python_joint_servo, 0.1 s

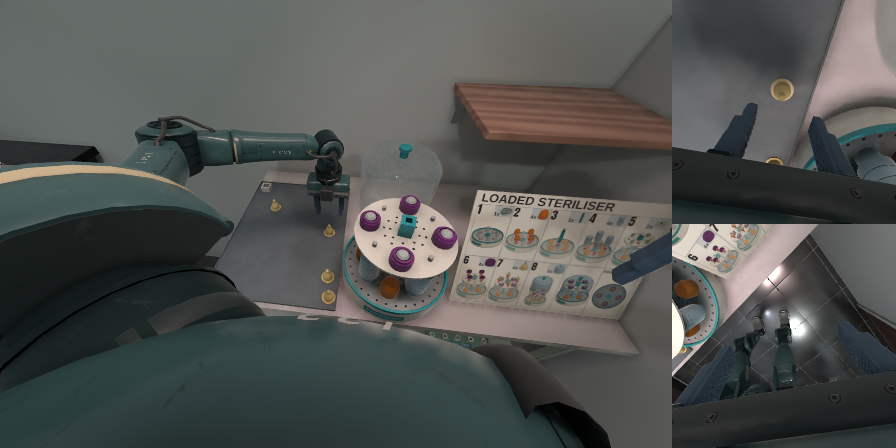R joints 106 52 -87 112 -75 101 -118, 404 -213 357, 0 0 -100, 0 -100 0, 110. L joints 68 60 -83 93 -101 79 62, 465 346 115, -1 0 -100, 49 -87 0, 56. Torso joints 491. Base. Head 36 49. Camera 92 47 596, 53 39 -75, 59 -80 0
right.servo_j([1.847, 0.914, -1.510, 1.956, -1.305, 1.762, -2.068])
right.gripper.move(0.110)
left.servo_j([1.195, 1.055, -1.449, 1.622, -1.763, 1.378, 1.083])
left.gripper.move(0.056)
torso.move(0.491)
base.move(0.000, 0.000, 0.000)
head.move(0.636, 0.850)

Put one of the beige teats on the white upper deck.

left.servo_j([1.146, 1.035, -1.464, 1.583, -1.793, 1.316, 1.076])
